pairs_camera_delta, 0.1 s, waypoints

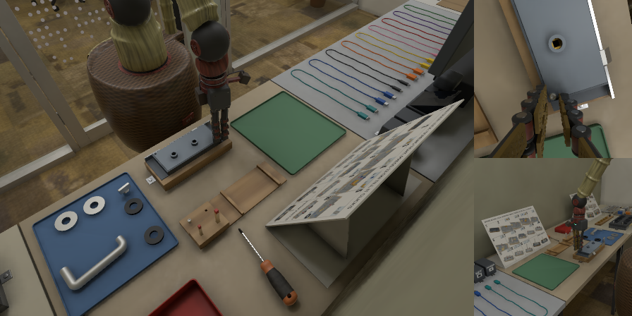R -54 -73 822, 1 63 77, -42 -70 58, 15. Base. Camera 1479, -1 -63 -77

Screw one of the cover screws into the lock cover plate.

position x=-3 y=-2 z=+3 rotation rx=-0.5 ry=-26.9 rz=-32.8 | base forward=+1 left=+0 turn_left=+0.0
